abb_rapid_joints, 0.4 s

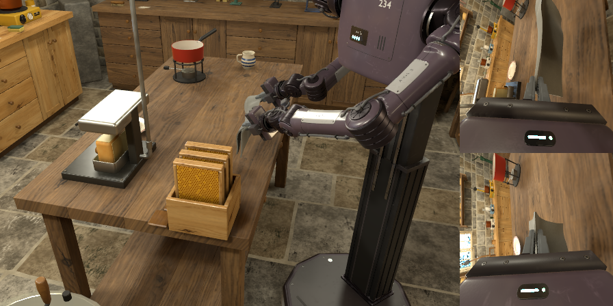R joints -59 2 4 122 63 -27 -80, 131 -493 991, 15 -84 -53, -43 42 -80, 5. L joints 50 -3 -108 77 -4 -10 -11, 298 -325 991, 4 -87 -49, -43 42 -80, 5. Torso joints 927. Camera 1003 752 1681, -43 -73 -53, -86 51 0
T_ROB_R: MoveAbsJ [-58.9,1.6,4.0,122.4,63.1,-26.9,-79.9], vmax, fine, tool0;
T_ROB_R: g_MoveTo 4.9;
T_ROB_L: MoveAbsJ [50.4,-3.0,-108.1,77.2,-3.8,-10.3,-10.6], vmax, fine, tool0;
T_ROB_L: g_MoveTo 4.7;
Set_torso [927.4];

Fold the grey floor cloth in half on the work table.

T_ROB_R: MoveAbsJ [-59.2,1.7,4.6,122.1,63.2,-27.0,-79.5], vmax, fine, tool0;
T_ROB_R: g_MoveTo 0.0;
T_ROB_L: MoveAbsJ [50.7,-2.4,-108.0,77.5,-3.6,-10.6,-10.8], vmax, fine, tool0;
T_ROB_L: g_MoveTo 2.6;
